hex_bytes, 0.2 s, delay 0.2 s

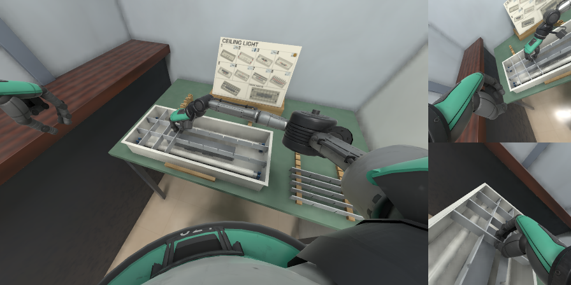R -160 500 451, -13 99 4, -94 -13 31, 0, tips 16 42 123, 23 53 125, 7 53 124, -11 43 56, -22 42 51. L -383 253 249, 0 100 0, -15 0 -99, 18, tips 15 -30 124, 24 -63 125, 6 -64 125, -10 -40 66, -21 -40 59. Base. Head -12 51. Camera 593, 0 79 61, 100 -1 0

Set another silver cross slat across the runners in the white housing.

7FF7F581D800800800FFF800800800800800800800800800800800800800800800800800800800800800CFB800800800800800800800800800800800800800800800800800800800800
